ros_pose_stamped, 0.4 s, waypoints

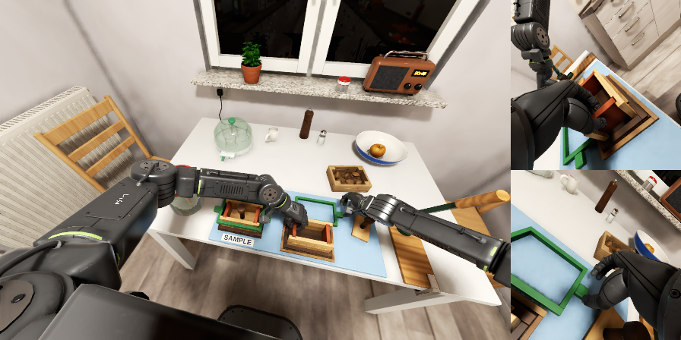R 550 -237 67, 0 12 -99, 100 5 0, 36, tips 12 15 104, 19 64 106, 5 64 106, -8 34 56, -18 33 50. L 432 -57 82, 0 -8 -100, 4 100 -8, 11, tips 12 -27 104, 18 -51 105, 4 -50 105, -8 -34 56, -18 -33 50. Base. Camera 131 16 691, 65 15 -75, 22 -98 0
right_pose: {position: {x: 0.5496, y: -0.2371, z: 0.0675}, orientation: {x: -0.689, y: -0.722, z: -0.041, w: 0.043}}
right_gripper: {position: 0.0361}
right_thumb: {thumb_x: 0.0123, thumb_y: 0.0150, thumb_z: 0.1044}
right_index: {index_x: 0.0195, index_y: 0.0637, index_z: 0.1058}
right_middle: {middle_x: 0.0052, middle_y: 0.0636, middle_z: 0.1057}
right_ring: {ring_x: -0.0084, ring_y: 0.0336, ring_z: 0.0559}
right_little: {little_x: -0.0179, little_y: 0.0329, little_z: 0.0503}
left_pose: {position: {x: 0.4318, y: -0.0566, z: 0.0823}, orientation: {x: -0.018, y: -0.999, z: 0.039, w: 0.000}}
left_gripper: {position: 0.0111}
left_thumb: {thumb_x: 0.0125, thumb_y: -0.0271, thumb_z: 0.1043}
left_index: {index_x: 0.0176, index_y: -0.0512, index_z: 0.1052}
left_middle: {middle_x: 0.0037, middle_y: -0.0504, middle_z: 0.1048}
left_ring: {ring_x: -0.0084, ring_y: -0.0335, ring_z: 0.0559}
left_little: {little_x: -0.0176, little_y: -0.0325, little_z: 0.0498}
base: {forward: 0.0000, left: 0.0000, turn_left: 0.000}

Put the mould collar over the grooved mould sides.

right_pose: {position: {x: 0.5496, y: -0.2370, z: 0.0678}, orientation: {x: -0.689, y: -0.722, z: -0.041, w: 0.042}}
right_gripper: {position: 0.0362}
right_thumb: {thumb_x: 0.0124, thumb_y: 0.0148, thumb_z: 0.1044}
right_index: {index_x: 0.0195, index_y: 0.0638, index_z: 0.1059}
right_middle: {middle_x: 0.0052, middle_y: 0.0638, middle_z: 0.1058}
right_ring: {ring_x: -0.0082, ring_y: 0.0337, ring_z: 0.0562}
right_little: {little_x: -0.0173, little_y: 0.0329, little_z: 0.0503}
left_pose: {position: {x: 0.4344, y: -0.0557, z: 0.1065}, orientation: {x: -0.001, y: -0.999, z: 0.039, w: 0.000}}
left_gripper: {position: 0.0339}
left_thumb: {thumb_x: 0.0125, thumb_y: -0.0145, thumb_z: 0.1045}
left_index: {index_x: 0.0184, index_y: -0.0628, index_z: 0.1051}
left_middle: {middle_x: 0.0049, middle_y: -0.0631, middle_z: 0.1049}
left_ring: {ring_x: -0.0085, ring_y: -0.0336, ring_z: 0.0563}
left_little: {little_x: -0.0180, little_y: -0.0320, little_z: 0.0505}
base: {forward: 0.0000, left: -0.0002, turn_left: 0.000}
